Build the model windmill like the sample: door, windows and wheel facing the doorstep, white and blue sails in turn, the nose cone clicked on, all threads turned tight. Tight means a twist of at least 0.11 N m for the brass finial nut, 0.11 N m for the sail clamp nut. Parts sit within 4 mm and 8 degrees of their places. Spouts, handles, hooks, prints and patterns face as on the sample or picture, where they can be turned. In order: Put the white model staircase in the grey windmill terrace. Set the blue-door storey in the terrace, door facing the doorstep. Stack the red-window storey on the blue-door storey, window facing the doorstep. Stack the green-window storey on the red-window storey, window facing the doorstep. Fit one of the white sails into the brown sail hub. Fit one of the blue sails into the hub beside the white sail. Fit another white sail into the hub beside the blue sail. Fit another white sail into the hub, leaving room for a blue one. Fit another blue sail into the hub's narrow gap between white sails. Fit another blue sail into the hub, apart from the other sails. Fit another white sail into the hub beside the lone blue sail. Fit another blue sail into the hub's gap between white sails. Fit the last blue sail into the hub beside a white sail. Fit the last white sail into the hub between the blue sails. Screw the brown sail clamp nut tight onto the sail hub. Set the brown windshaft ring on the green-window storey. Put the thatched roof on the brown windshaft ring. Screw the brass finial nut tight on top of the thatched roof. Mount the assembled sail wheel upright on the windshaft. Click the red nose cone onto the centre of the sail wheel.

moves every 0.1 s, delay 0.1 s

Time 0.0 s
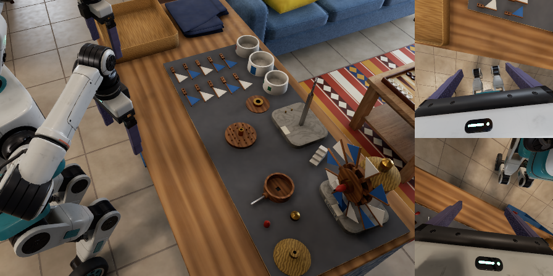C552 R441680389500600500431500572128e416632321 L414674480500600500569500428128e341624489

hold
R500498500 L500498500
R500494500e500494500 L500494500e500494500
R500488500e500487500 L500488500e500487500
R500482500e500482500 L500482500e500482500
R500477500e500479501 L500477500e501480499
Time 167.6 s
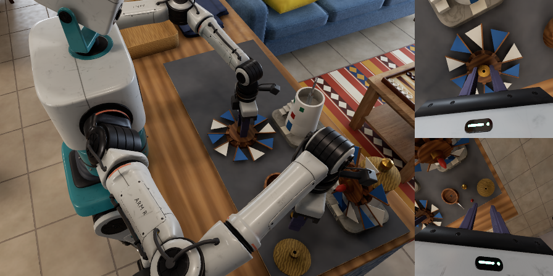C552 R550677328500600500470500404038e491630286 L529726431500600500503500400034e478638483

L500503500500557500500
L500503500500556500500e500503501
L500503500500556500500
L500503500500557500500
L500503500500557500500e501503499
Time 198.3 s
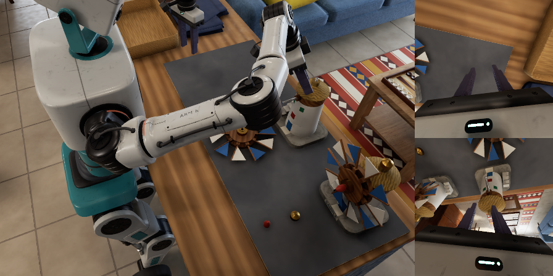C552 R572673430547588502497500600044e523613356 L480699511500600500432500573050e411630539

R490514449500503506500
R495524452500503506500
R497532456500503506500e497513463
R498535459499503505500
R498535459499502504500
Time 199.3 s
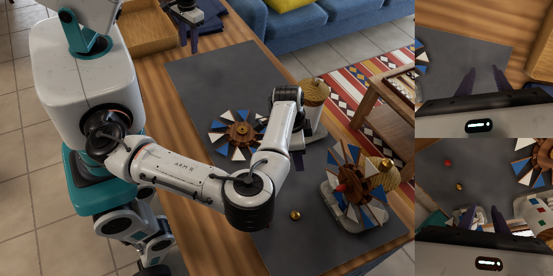C552 R566702380530595499507499600044e517627313 L481699511500600500432500573050e411629539

R498534460500502504500
R498534461500503504500
R498531464500502504500
R499523473500501503500
R499514483
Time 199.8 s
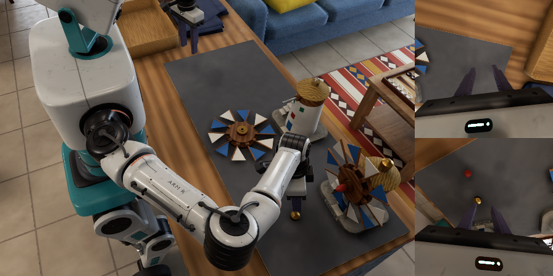C552 R564721359521598498511500599044e509636300 L481699511500600500432500573050e411629539

R500506492499501500500
hold
hold
hold
hold
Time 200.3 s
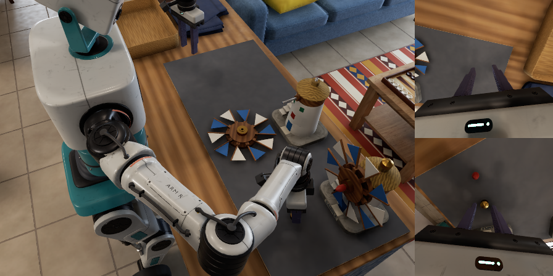C552 R564725354520598497512501599044e507637298 L481699511500600500432500573050e411629539

R501508501501500500500e502497503
R502515501e503500503
R503516500
R502515500
R501509500
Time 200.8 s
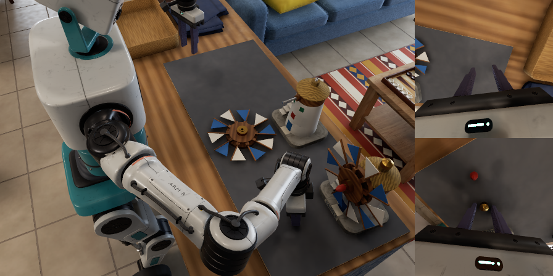C552 R565731354520598498512500599044e508637300 L481699511500600500432500573050e411629539

hold
hold
R500500500500500500497
hold
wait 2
R500500500500500500497
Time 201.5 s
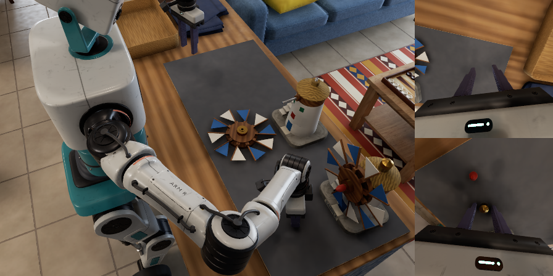C552 R565732354520598498512500599041e509638300 L481699511500600500432500573050e411629539

hold
R500500500500500500497
hold
R500500500500500500497
hold
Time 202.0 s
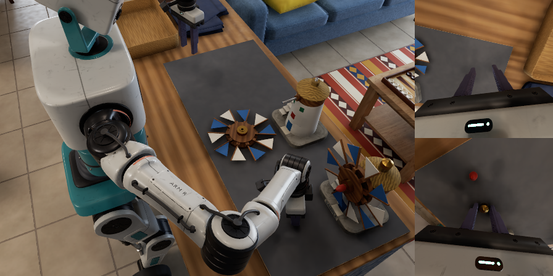C552 R565732354520598498512500599035e509638300 L481699511500600500432500573050e411629539

R500500500500500500497
hold
R500500500500500500497
hold
R500500500500500500497
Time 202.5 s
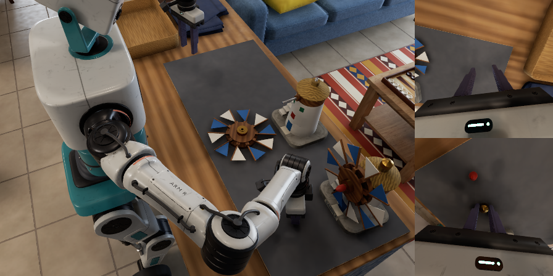C552 R565732354520598498512500599027e509638300 L481699511500600500432500573050e411629539

hold
hold
R500500500500500500497
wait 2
R500492500
R500483503
R503474515500497500500
R505468527500495500500
R507465535500494500500
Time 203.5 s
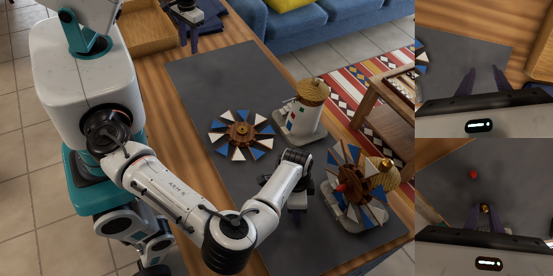C552 R565726357520598498511500599027e509636301 L480699511500600500432500573050e411629539

R507465538500493500500
R507464539500493500500e516482528
R508464540500494500500
R508464540500493500500
R507464540500493500500
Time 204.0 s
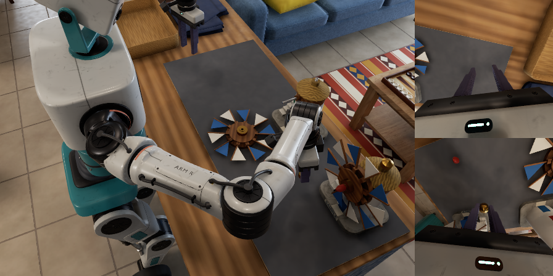C552 R570706378520598500498500600027e517628314 L480699511500600500432500573050e411629539

R507464539500493500500
R508464539500493500500
R508465540500493500500
R508464540500493500500
R507464539500493499500
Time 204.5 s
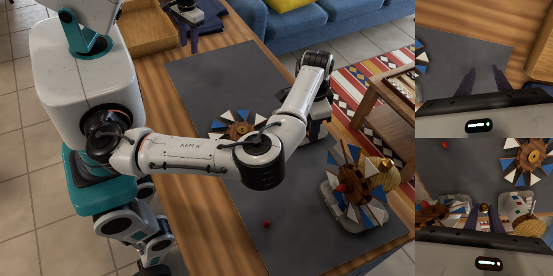C552 R574686400520598503484500599027e523620333 L481699511500600500432500573050e411629539

R507466540500493499500
R508472544500493500500
R509480548501492500500
R510490549500491499500
R510497546500492499500
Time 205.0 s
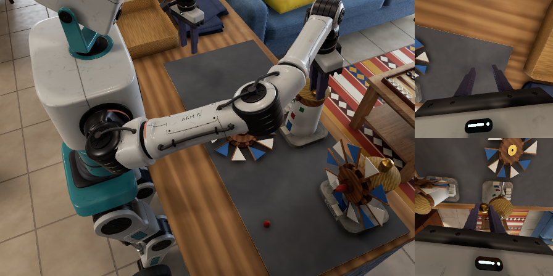C552 R579669424518598506470500595027e524615359 L481699511500600500432500573050e411629539

R508502536500495499500
R506503522500497499500
R504502509501498499500
R502501502
hold
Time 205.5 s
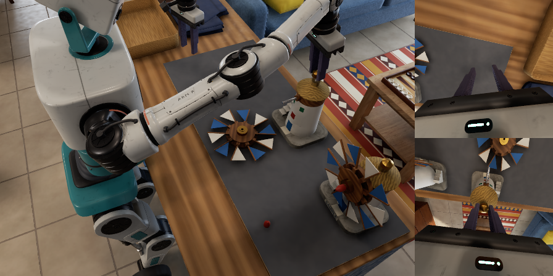C552 R582669441518598507461500592027e518618383 L481699511500600500432500573050e411629539

R501500500500500499500
hold
hold
hold
R502503500
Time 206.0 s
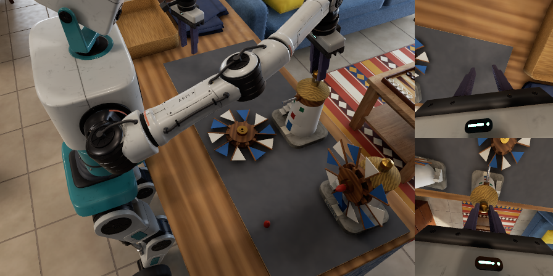C552 R582669441519598508461500592027e518618382 L481699511500600500432500573050e411629539

R502507500500501500500
R501510500
R501510500
hold
R500501500
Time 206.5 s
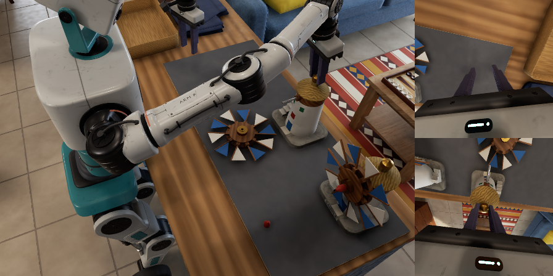C552 R583673441519598508462500592027e519620382 L480699511500600500432500573050e411630539

hold
hold
R501501500503514501500
R501501500506529502500
R501501500508541503500
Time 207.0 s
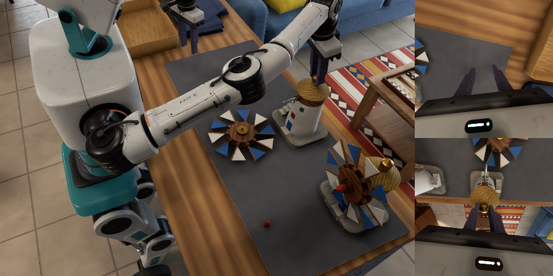C552 R583673441519598508476497597027e519620382 L480699511500600500432500573050e411630539

R501501501511549504500
R501501501512552505500
R500500501512553505500
R500500501511554504500
R500499501511553504500
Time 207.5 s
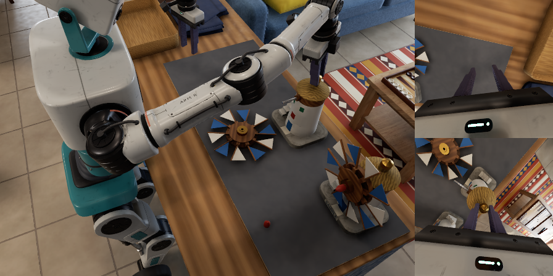C552 R583674440519598508566482573028e519620382 L481699511500600500432500573050e411630539

R500499501512553504500e501494496
R501499501512553504500
R501499501511553504500
R501499501511554504500
R501499501511554504500
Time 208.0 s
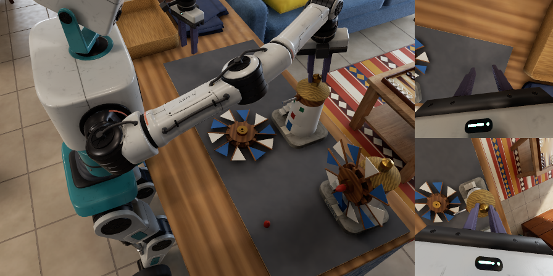C552 R583674440519598509596484478028e519619380 L480699511500600500432500573050e411630539

R501499501511553504500
R501500501510553504500
R501500501510554504500
R501500501511554504500
R501500501511553504500
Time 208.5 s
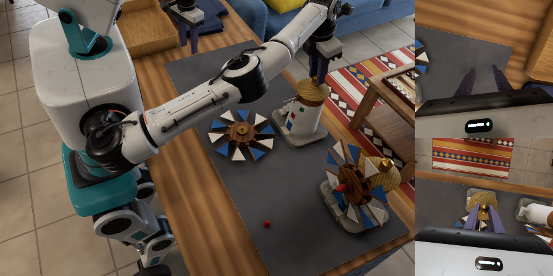C552 R583673441520598508530502404027e519618380 L480699511500600500432500573050e411630539

R501501500511553505500
R501501500512554505500
R501501501512554504500
R501500501511553504500
R501500501511553504500
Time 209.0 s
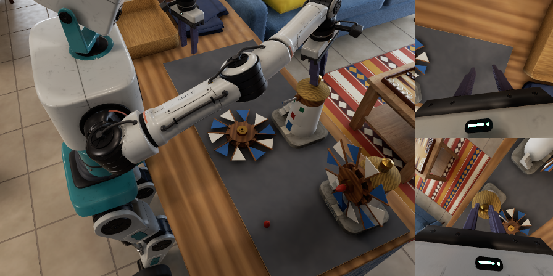C552 R583674440520598507433519428028e519617381 L480699511500600500432500573050e411630539

R501500501512554504500
R501500501512553504500
R501500500511552504500
R501500500509545503500
R501500500506534502510
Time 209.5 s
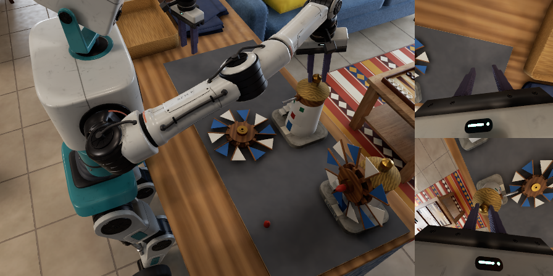C552 R583674440520598508404517522028e518617381 L480699511500600500432500573050e411630539

R501500501504518502500
R501500501501506501500
R500501500500501500500
hold
hold
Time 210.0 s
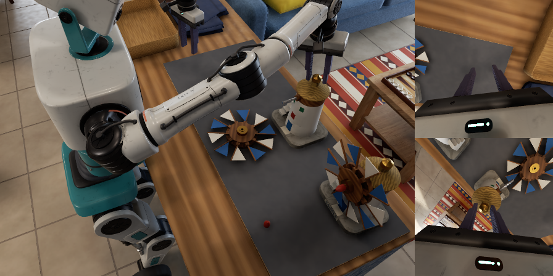C552 R583674441520598508412514545038e518617382 L481699511500600500432500573050e411630539

hold
hold
R500499500497486499500
R500500500494471497500
R500501500492459496500
R501500500490451496500
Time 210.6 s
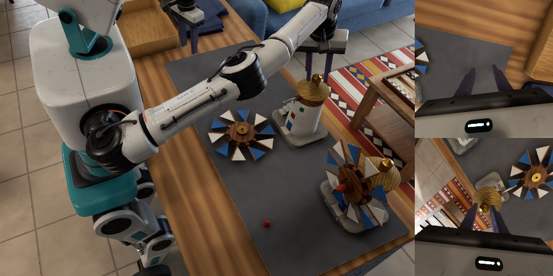C552 R583674441520598508404518524038e518617381 L481699511500600500432500573050e411630539

R500500500489448496500
R500500500490447495500
R500500500490447495500
R500500500489447495500
R500500500489446495500
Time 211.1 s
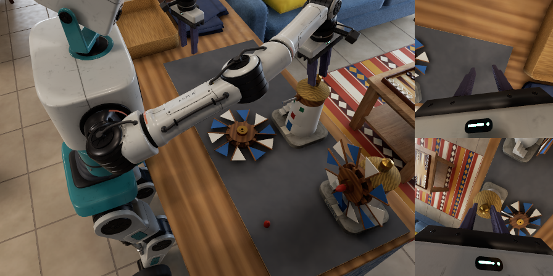C552 R583674441520598508431520431038e519618380 L481699511500600500432500573050e411630539

R500500500489446496500
R500500500489447496500e498498501
R500500501490447495500
R500499501490447495500
R500500500489447496500
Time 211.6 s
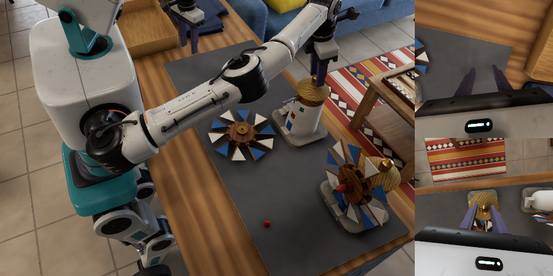C552 R583674441520598509527503404038e519617380 L481699511500600500432500573050e411630539

R500500500489447496500
R500500500490447495500
R500500500490446495500
R500500500489446495500
R500500500489447496500
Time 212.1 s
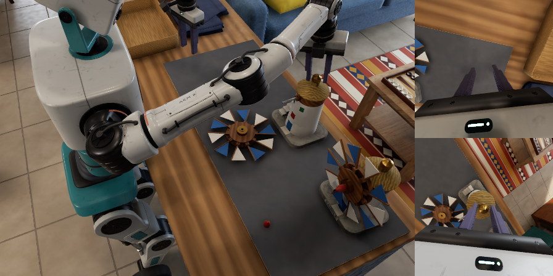C552 R583674441520598509595483474038e520619380 L480699511500600500432500573050e411630539

R500500500489447496500
R500501500490447495500
R500501500490448495500
R500500499491456496500
R500500500493466497497
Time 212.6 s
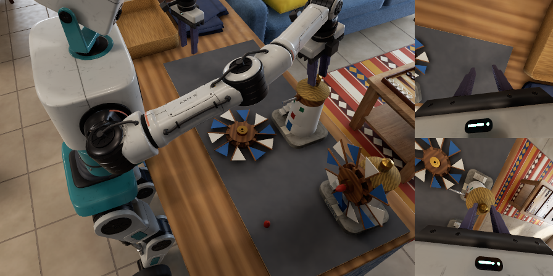C552 R583674441519598509569480570038e520620380 L481699511500600500432500573050e411630539

R500500500496481499500
hold
hold
hold
R500500500500500500497
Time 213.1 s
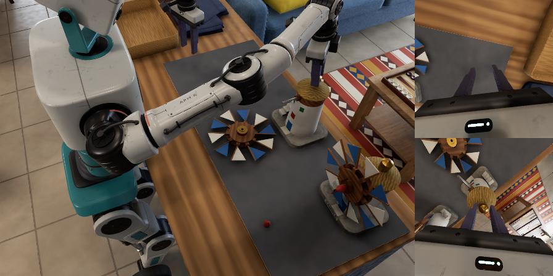C552 R583674441519598508542484589035e519620381 L481699511500600500432500573050e411630539

hold
R500500500500500500497
hold
R500499500500500500497
hold
R500499501500500499497
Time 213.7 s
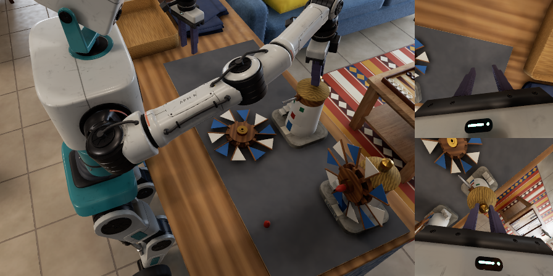C552 R583674441518598508542484589028e519620381 L481699511500600500432500573050e411630539

hold
hold
hold
hold
R500499501503514501500
R500499501506529503500
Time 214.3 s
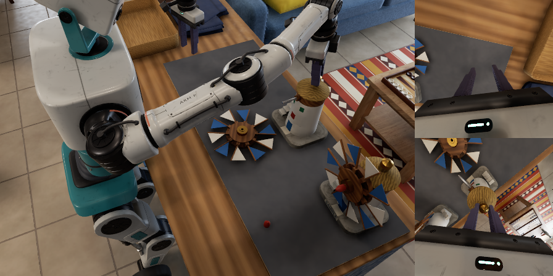C552 R583674441519598508542485589027e519620381 L481699511500600500432500573050e411630539

R500500501509541504500
R500500501511549504500
R501499501511553504500
R501499501511553504500
R501499501511553503500
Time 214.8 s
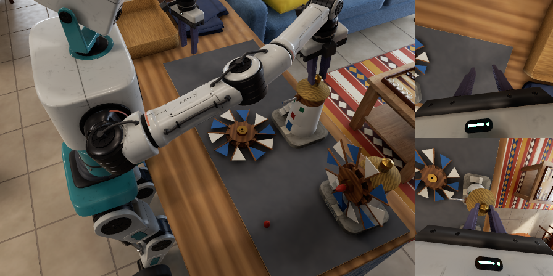C552 R583674440518598508594480529028e519620381 L481699511500600500432500573050e411630539

R501499501511553504500
R501499501511553504500
R501500501511554504500e499495498
R501500501511554504500
R501501500510553504497
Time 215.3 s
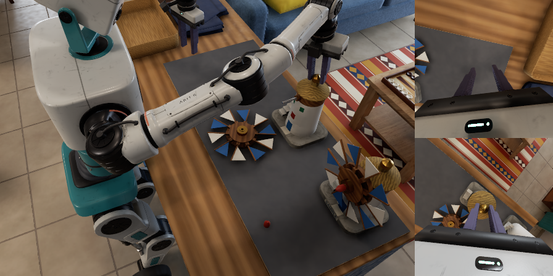C552 R583674441519598509572492432027e519618380 L480699511500600500432500573050e411630539

R501501500510553504500
R501501500511553504500
R501500500511554504500
R500500500511554505500
R500500501512553505500
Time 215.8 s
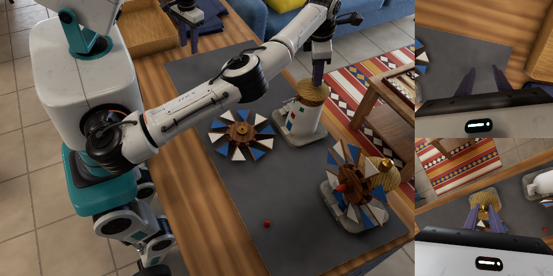C552 R583674441520598508479512403027e519618380 L481699511500600500432500573050e411630539

R500500501512553504500
R501499501511553504500
R501499501511554504500
R501499501511554504500
R501499501511552503500
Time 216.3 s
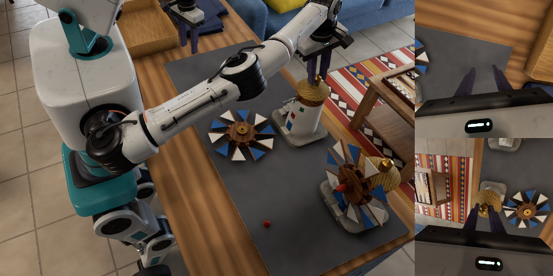C552 R583674440519598507406520472028e518618382 L481699511500600500432500573050e411630539

R501499501509544503500
R501499501507533502510
R501499501504519501500
hold
hold
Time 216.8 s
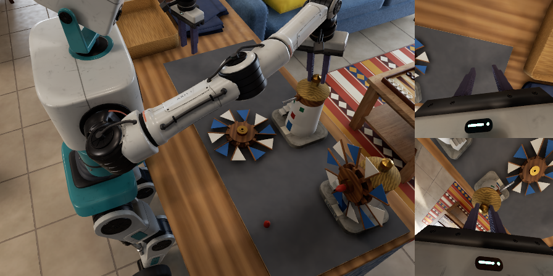C552 R583674440519598507411514544027e518617382 L480699511500600500432500573050e411630539

hold
hold
hold
hold
hold
R500500500498486499500
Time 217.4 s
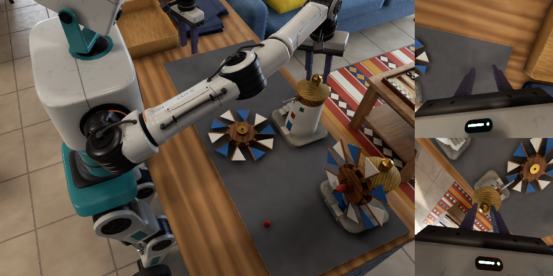C552 R583674441520598507411514544038e518617382 L481699511500600500432500573050e411630539

R500500500495471497500
R500500499492459496500
R500500499490450496500
R500501500489446496500
R500501501489446495500
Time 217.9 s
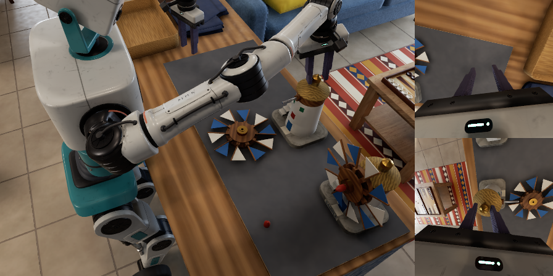C552 R583674440520598508406521474038e519617380 L480699511500600500432500573050e411630539

R500500501489446495500
R500500500489445495500
R500500500489445495500
R501500500490446495500
R501500500490446495500
